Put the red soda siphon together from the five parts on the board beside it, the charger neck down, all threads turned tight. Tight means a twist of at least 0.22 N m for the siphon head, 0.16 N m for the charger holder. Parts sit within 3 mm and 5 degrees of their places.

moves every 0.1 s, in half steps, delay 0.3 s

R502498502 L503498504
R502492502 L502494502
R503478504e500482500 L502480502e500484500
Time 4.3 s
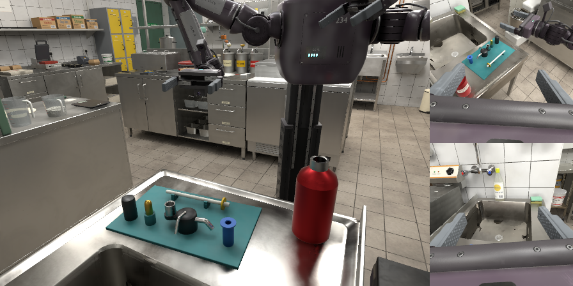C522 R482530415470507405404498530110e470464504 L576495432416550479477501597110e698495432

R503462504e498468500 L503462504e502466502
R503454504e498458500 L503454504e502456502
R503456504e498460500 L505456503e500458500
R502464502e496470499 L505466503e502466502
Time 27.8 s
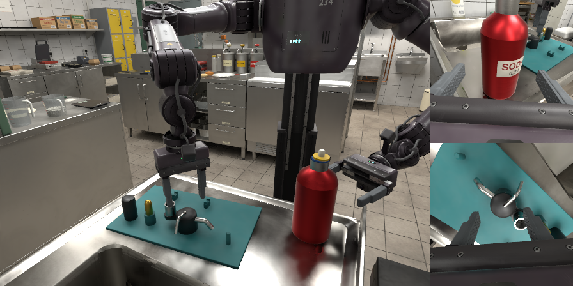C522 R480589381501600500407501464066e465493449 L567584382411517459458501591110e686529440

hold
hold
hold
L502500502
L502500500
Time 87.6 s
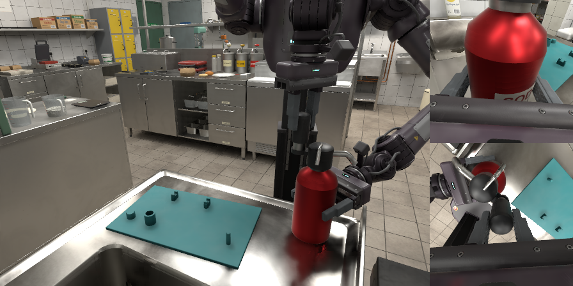C522 R543545380501600500401501486033e495454434 L548588373411517459458500591084e670541434

R496500503500614502500e504502497
R496500503500614502500e506500497
R496500503498616502500e504502497
R496500503500616502500e506498499
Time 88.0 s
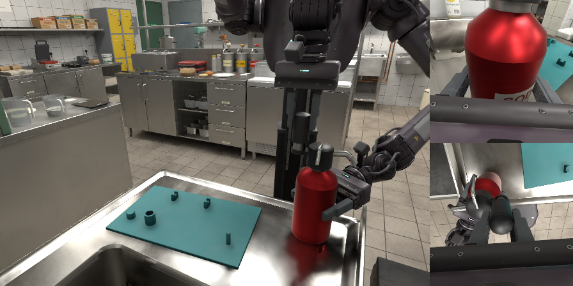C522 R543546380501600500425500567033e495454434 L548588373411517459458500591084e670541434

R496500503500614502500e506502497
R497500505500614502500e508500497
R497500505500616502500e506500497
R497500505500616502500e506502497
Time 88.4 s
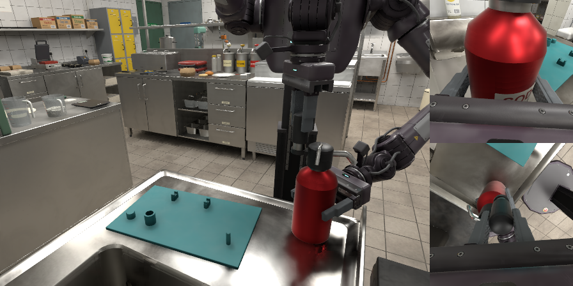C522 R543546380501600500503500600033e495454434 L548588373411517459458500591084e670541434

R497500505500614502500e505506495
R497500505500614502500e505504495
R497500505500616500500e503510493
R497500505500610500510e505504495
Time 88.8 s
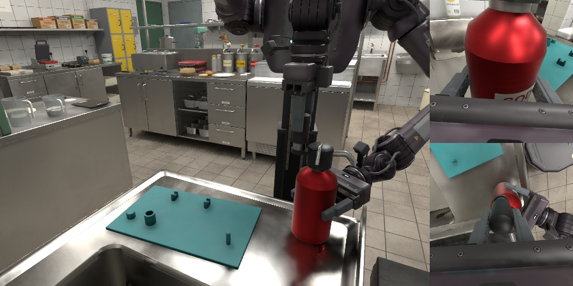C522 R543546380500600499579500562033e494455434 L548588373411517459458500591084e670541434

R497500505500580500500
R499500504500542500500
R499500504500518502500
hold
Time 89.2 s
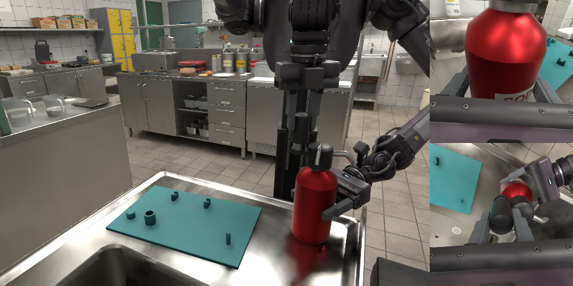C522 R543546380500600499599500490033e494456434 L548588373411517459458501591084e670541434

hold
hold
hold
hold
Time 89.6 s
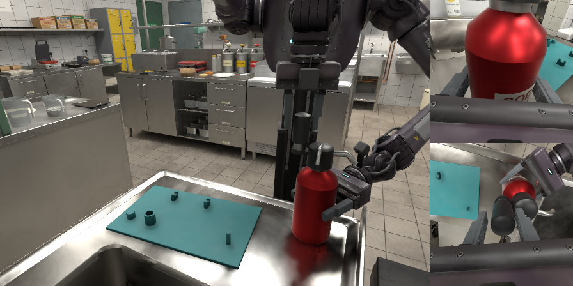C522 R543546380499600499598500482043e494456433 L548588373411517459458500591084e670541434

R498498502500484500500
R498498502500464500500e509488503
R500498502500430500500
R501498504502400500500
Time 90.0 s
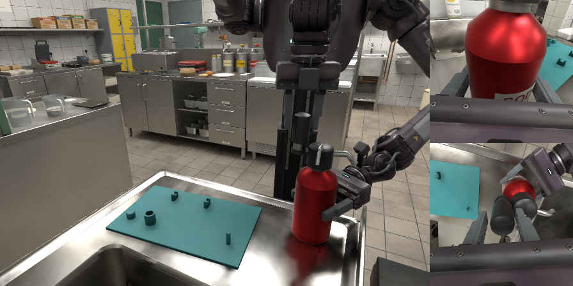C522 R543546380499600500599501487043e494456433 L548588373411517459458500591084e670541434

R499498504502388500500e517474507
R499500504500386500500
R498498502500386500500e519474507
R498498502500386500500
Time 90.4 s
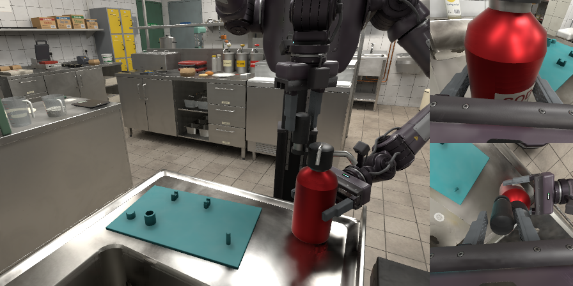C522 R543546380500600500586500551043e497451435 L548588373411517459458500591084e670541434

R500498502500386500500e524472508
R499500504500386500500
R499498504500386500500e515486506
R498498502500386500500e506498501
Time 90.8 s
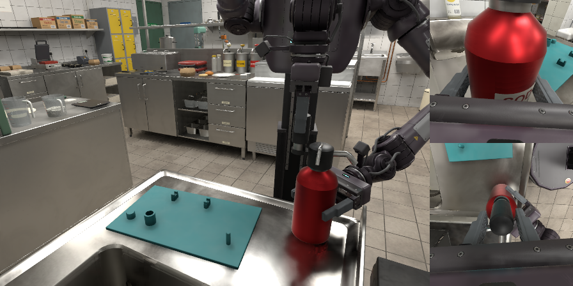C522 R543546380500600500516500599043e501445437 L548588373411517459458500591084e670541434

R498498502500386500500e502504498
R498500502500386500500e504502497
R498500502500386500500e504502497
R499498504500386500500e501504496
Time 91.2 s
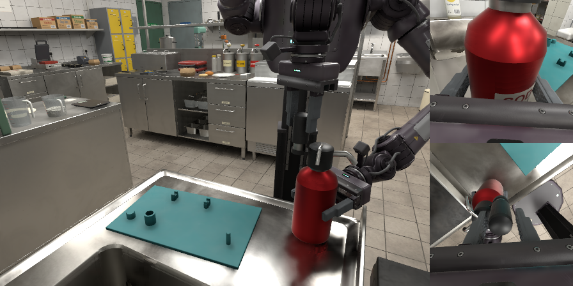C522 R543546380500600500434500575043e503443438 L548588373411517459458500591084e670541434

R501498504500384500500e504502497
R498498502500384500500e504502497
R498498502500386500500e501504496
R500500502500386500500e501504496
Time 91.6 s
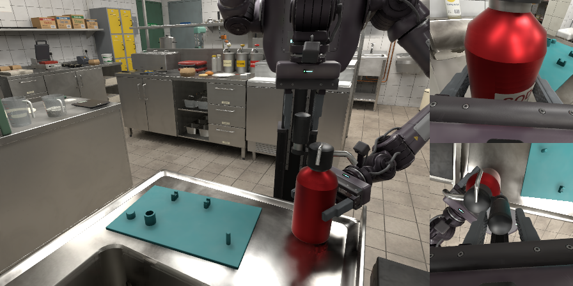C522 R543546380500600500400500498043e503442438 L548588373411517459458500591084e670541434

R498500502500386500500e506502497
R499498504500386500500e504500499
R499498504500384500500e504502497
R499498504500386500500e501506496
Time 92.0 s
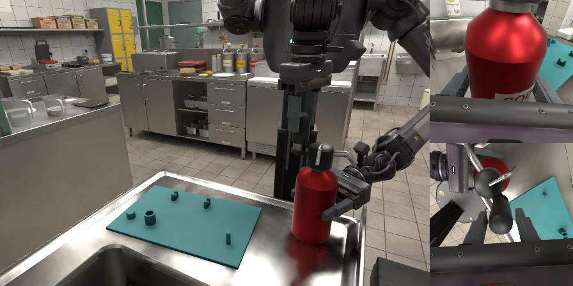C522 R543546380500600500437500422043e503442438 L548588373411517459458500591084e670541434

R498500502500386500500e504504497
R500500502502392500479e503504495
R501498504502424500500
R499498504500462500500
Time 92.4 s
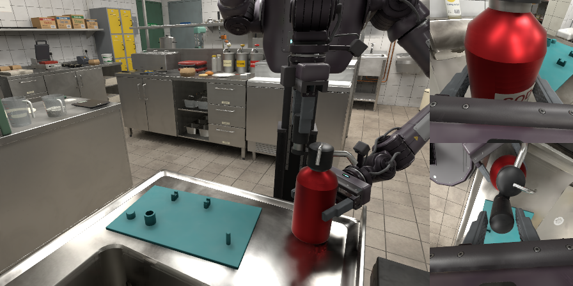C522 R543546380500600499519499402043e503442438 L548588373411517458458500591084e670541434

R499498504498500500500
R498498502500530500500
R498500502500568500500
R499500504500600500500
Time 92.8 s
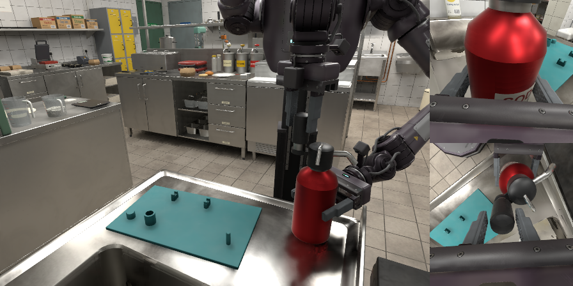C522 R543546380500600499550499414034e504441439 L548588373411517459458500591084e670541434

R499500504500614500500
R499500504500614500500
R498500502498614500500
R498500502498616500500
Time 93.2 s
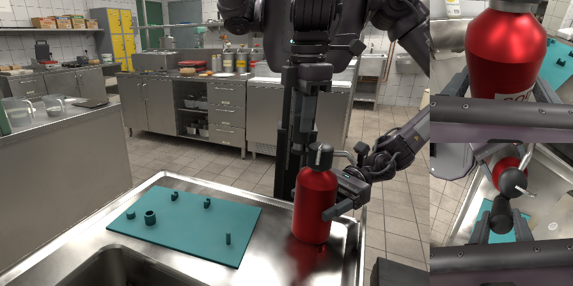C522 R543546380500600500486500401032e500447436 L548588373411517459458500591084e670541434

R498500502498616500500
R498500502498614500500e489526492
R496500503498614500500e499508496
R496500503498614500500e502502498
